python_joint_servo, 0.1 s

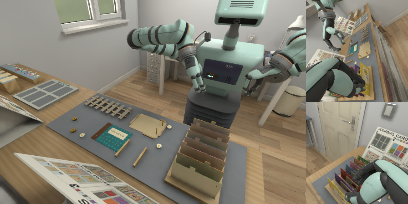R joints 111 67 -62 113 -101 76 -128, 476 -30 1079, -28 45 -85, 95 28 -16, 26, tips 13 20 104, 18 59 105, 3 59 105. L joints -5 134 47 127 148 -49 12, 384 127 1053, 0 0 -100, -54 84 0, 0, tips 12 -34 104, 18 -42 105, 4 -41 105. Torso joints 152. Base. Camera 979 37 1345, -72 -38 -58, -48 88 2
right.servo_j([1.929, 1.164, -1.083, 1.973, -1.763, 1.333, -2.236])
right.gripper.move(0.026)
right.move_thumb(0.013, 0.020, 0.104)
right.move_index(0.018, 0.059, 0.105)
right.move_middle(0.003, 0.059, 0.105)
left.servo_j([-0.079, 2.335, 0.820, 2.225, 2.585, -0.863, 0.218])
left.gripper.move(0.000)
left.move_thumb(0.012, -0.034, 0.104)
left.move_index(0.018, -0.042, 0.105)
left.move_middle(0.004, -0.041, 0.105)
torso.move(0.152)
base.move(0.000, 0.000, 0.000)

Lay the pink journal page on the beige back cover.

right.servo_j([1.654, 1.225, -0.986, 1.921, -1.611, 0.975, -2.238])
right.move_thumb(0.013, 0.019, 0.104)
right.move_middle(0.004, 0.059, 0.105)
left.servo_j([-0.082, 2.336, 0.818, 2.227, 2.584, -0.860, 0.217])
left.move_thumb(0.013, -0.037, 0.103)
left.move_index(0.018, -0.038, 0.104)
left.move_middle(0.004, -0.040, 0.104)
torso.move(0.153)
